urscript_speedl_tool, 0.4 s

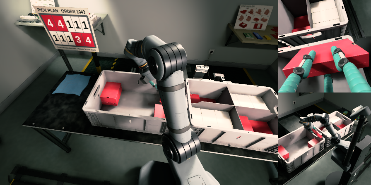R 152 525 480, 59 81 -7, 28 -29 -92, 45. Base. Head 10 49. Camera 871, 0 75 66, 100 0 0

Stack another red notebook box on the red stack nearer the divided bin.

speedl(in_tool([-0.093, -0.023, 0.139, 0.00, 0.00, 0.00]), a=5)
rq_move(229)
set_base([0.000, 0.001, 0.000])
set_head([0.00, 0.00])
